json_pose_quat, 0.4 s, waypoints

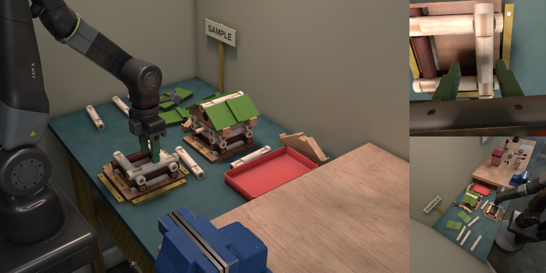R 381 -35 99, 1 0 -100, -2 -100 0, 47. Base. Camera -93 -884 743, 52 67 -52, 79 -62 -1
{"arm": {"position": [0.381, -0.035, 0.099], "rotation": [0.000, -1.000, 0.010, -0.003], "gripper": 0.047}, "base": [0.000, 0.000, 0.000]}

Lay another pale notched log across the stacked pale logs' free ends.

{"arm": {"position": [0.393, 0.111, 0.103], "rotation": [0.000, -0.974, -0.225, -0.003]}}
